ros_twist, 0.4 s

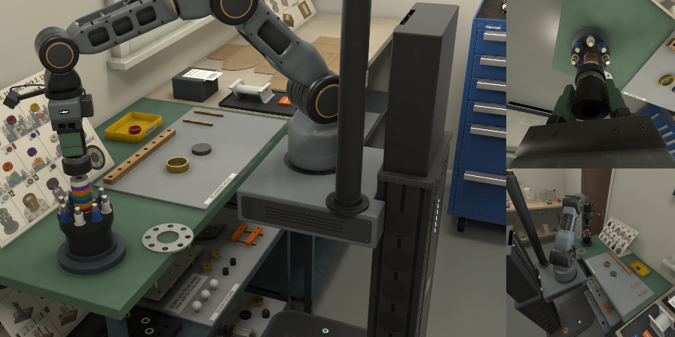R 429 394 1086, 1 -1 -100, 56 -83 1, 46. Base. Camera -353 1289 1626, 36 -80 -47, -92 -40 -3

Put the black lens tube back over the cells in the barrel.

twist: {linear: {x: 0.001, y: 0.002, z: -0.023}, angular: {x: 0.00, y: 0.00, z: 0.00}}
gripper: {position: 0.032}
cmd_vel: {linear: {x: 0.000, y: 0.000}, angular: {z: 0.000}}
